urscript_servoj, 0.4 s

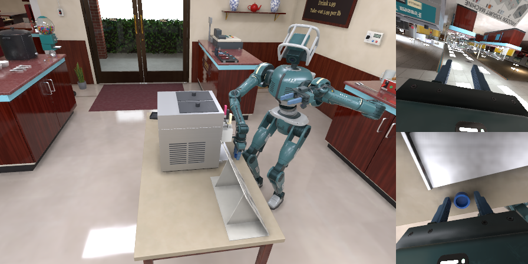R joints 69 2 -98 58 72 -72 91, 507 10 15, 5 -4 -100, -50 -87 1, 55. L joints 104 84 -82 134 52 -41 -126, 483 249 501, 93 -33 -17, 33 94 -1, 47. Torso joints 363. Base. Camera 1509 797 944, -55 -66 -52, -78 62 3
servoj([1.1963, 0.0272, -1.7101, 1.0084, 1.2497, -1.2628, 1.5930]) # right
rq_move(128) # right
servoj([1.8237, 1.4670, -1.4294, 2.3446, 0.9050, -0.7152, -2.1914]) # left
rq_move(147) # left
set_torso([0.363])
set_base([0.000, 0.000, 0.0000])

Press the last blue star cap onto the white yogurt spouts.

servoj([1.1949, 0.0275, -1.7105, 1.0100, 1.2478, -1.2609, 1.5945]) # right
rq_move(221) # right
